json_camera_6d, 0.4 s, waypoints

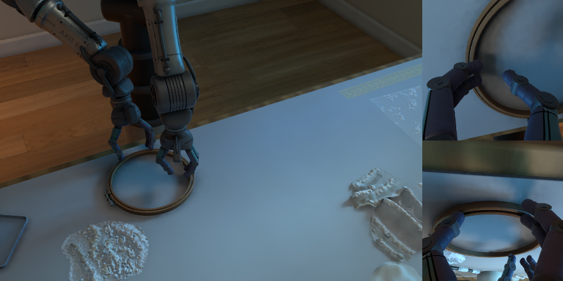R -149 17 881, 17 89 42, 82 -37 44, 50, tips 0 -31 96, 8 30 97, -8 30 97. L -59 54 823, 1 77 64, -100 1 0, 18, tips 0 15 96, 8 -14 97, -8 -14 97. Camera 625, 0 -74 -67
{"right": {"position": [-0.149, 0.017, 0.881], "rotation": [-0.550, -0.265, 0.792, 0.817, -0.367, 0.445], "gripper": 0.050, "thumb": [0.000, -0.031, 0.096], "index": [0.008, 0.030, 0.097], "middle": [-0.008, 0.030, 0.097]}, "left": {"position": [-0.059, 0.054, 0.823], "rotation": [0.003, 0.643, -0.765, -1.000, 0.006, 0.001], "gripper": 0.018, "thumb": [0.000, 0.015, 0.096], "index": [0.008, -0.014, 0.097], "middle": [-0.008, -0.014, 0.097]}}

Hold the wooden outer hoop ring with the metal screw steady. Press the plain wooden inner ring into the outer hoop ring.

{"right": {"position": [-0.149, 0.019, 0.883], "rotation": [-0.551, -0.266, 0.791, 0.817, -0.367, 0.446], "gripper": 0.048, "thumb": [0.000, -0.029, 0.096], "index": [0.008, 0.030, 0.097], "middle": [-0.008, 0.029, 0.097]}, "left": {"position": [-0.113, 0.048, 0.817], "rotation": [0.017, 0.674, -0.738, -1.000, 0.010, -0.013], "gripper": 0.018, "thumb": [0.000, 0.014, 0.096], "index": [0.008, -0.014, 0.097], "middle": [-0.008, -0.014, 0.097]}}
